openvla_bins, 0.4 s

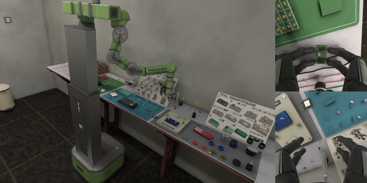R 248 40 1450, -7 89 45, -44 -43 79, 92, tips 18 -54 146, 18 54 146, -18 54 146, -18 -54 146. L -663 -141 1994, -7 89 45, -84 19 -52, 30, tips 19 23 130, 18 -23 131, -18 -23 131, -18 23 131. Base. Camera 807, 7 -89 -45

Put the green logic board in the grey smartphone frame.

128 128 128 128 128 128 188 128 128 128 128 128 128 128 128 128 128 128 128 128 127 127 128 128 128 11 128 123 128 128 137 128 128 137 128 128 119 128 128 128 128
